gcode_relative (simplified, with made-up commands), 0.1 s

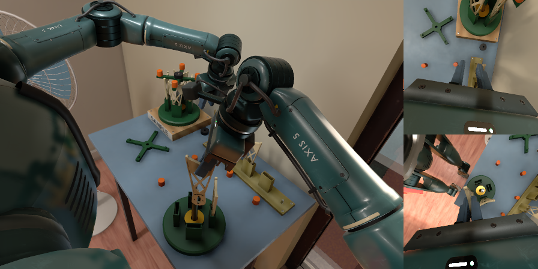R 339 -30 1077, -24 28 -93, 74 67 0, 5. L 567 222 1004, 3 36 -93, 99 -12 -1, 26. Base. Camera 120 -270 1430, 51 58 -64, 77 -63 4

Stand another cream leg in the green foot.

T1 G91 G1 X-1.9 Y-0.1 Z-17.5 A0.0 B-0.1 C1.9 S0.0
T2 G91 G1 X11.4 Y-7.9 Z-4.4 A0.0 B0.0 C1.4 S26.4
